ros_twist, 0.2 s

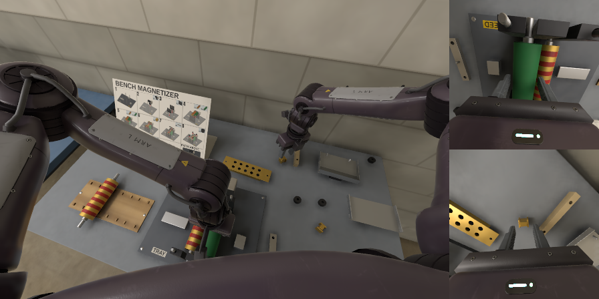R 529 -314 884, 0 0 -100, 26 -97 0, 37. L 264 6 919, 0 0 -100, 41 91 0, 56. Base. Camera 129 -11 1509, 58 -7 -81, -12 -99 0

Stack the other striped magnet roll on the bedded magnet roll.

right_twist: {linear: {x: 0.000, y: 0.000, z: 0.000}, angular: {x: 0.00, y: 0.00, z: 0.00}}
right_gripper: {position: 0.037}
left_twist: {linear: {x: 0.002, y: 0.000, z: 0.077}, angular: {x: 0.00, y: 0.00, z: 0.00}}
left_gripper: {position: 0.056}
cmd_vel: {linear: {x: 0.000, y: 0.000}, angular: {z: 0.00}}
